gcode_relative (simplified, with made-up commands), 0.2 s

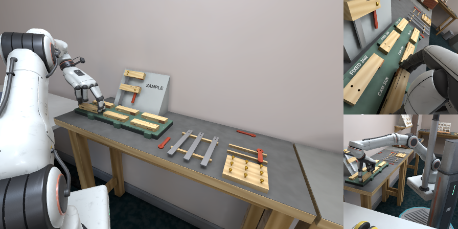R 130 611 54, 1 -1 -100, 69 -72 2, 125, tips 21 -5 177, 33 142 179, 9 141 178, -14 61 79, -31 60 72. Base. Camera 216 -267 392, 35 84 -42, 93 -36 6

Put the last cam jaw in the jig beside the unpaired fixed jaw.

G91 G1 X0.8 Y3.2 Z-1.6 A-1.7 B1.1 C-0.5 S110.6
